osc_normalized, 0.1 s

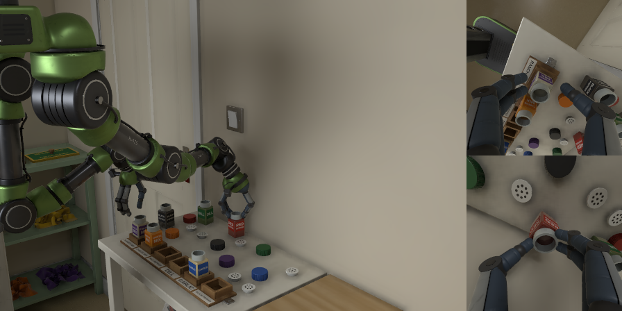R 716 43 933, 9 9 -99, -58 81 2, 31, tips 0 -24 144, 12 24 146, -12 24 146. L 428 243 965, -1 -1 -100, 92 40 -2, 52, tips 0 35 145, 12 -34 147, -12 -34 147. Base. Camera -296 -1220 1596, 60 75 -27, 78 -62 -1

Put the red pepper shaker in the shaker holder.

[0.000, 0.000, 0.000, 0.000, 0.000, 0.000, 0.74, 0.000, 0.000, 0.000, 0.000, 0.000, 0.000, 0.000, -0.006, -0.002, -0.047, 0.137, 0.035, 0.004, -0.005, 0.103, 0.07, 0.000, 0.000, 0.000, 0.000, 0.000, 0.000, 0.000, 0.000, 0.000, 0.000, 0.000, 0.000]
